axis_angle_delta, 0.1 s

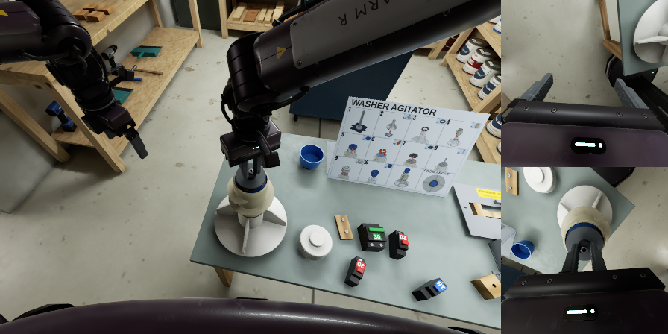R 431 20 1026, 0 0 -100, -49 87 0, 20. L 502 340 1022, 0 0 -100, -50 -87 0, 110. Base. Camera 129 6 1464, 58 3 -81, 5 -100 0

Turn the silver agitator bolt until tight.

right position: 0.1 0.0 -0.1; rotation: 0.01 0.01 1.00 27.8
left position: 0.0 0.0 0.0; rotation: 0.98 0.21 0.07 0.1
base: 0.0 0.0 0.0
